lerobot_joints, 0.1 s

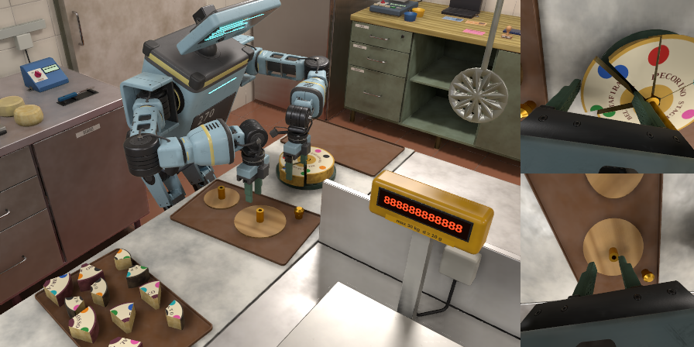R joints 115 57 -89 111 93 -93 54, 461 -287 115, -1 0 -100, 0 100 0, 40. L joints 114 10 -98 91 91 -82 80, 466 -16 58, 0 0 -100, 1 100 0, 92. Torso joints 444. Base. Camera 1150 -1347 1003, -45 71 -54, 85 53 -1
{"right_j1.pos": 114.7, "right_j2.pos": 57.4, "right_j3.pos": -89.1, "right_j4.pos": 110.9, "right_j5.pos": 92.5, "right_j6.pos": -92.7, "right_j7.pos": 53.7, "right_grip.pos": 37, "left_j1.pos": 113.8, "left_j2.pos": 10.0, "left_j3.pos": -97.7, "left_j4.pos": 90.5, "left_j5.pos": 91.4, "left_j6.pos": -82.3, "left_j7.pos": 79.8, "left_grip.pos": 84, "t1.pos": 444.0, "forward.pos": 0.0, "left.pos": 0.0, "turn_left.pos": 0.0}

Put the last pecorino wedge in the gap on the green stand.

{"right_j1.pos": 112.2, "right_j2.pos": 54.9, "right_j3.pos": -91.6, "right_j4.pos": 109.0, "right_j5.pos": 89.4, "right_j6.pos": -88.6, "right_j7.pos": 54.1, "right_grip.pos": 37, "left_j1.pos": 114.1, "left_j2.pos": 9.6, "left_j3.pos": -97.7, "left_j4.pos": 90.2, "left_j5.pos": 91.6, "left_j6.pos": -82.8, "left_j7.pos": 79.8, "left_grip.pos": 91, "t1.pos": 443.2, "forward.pos": 0.0, "left.pos": -0.1, "turn_left.pos": 0.0}
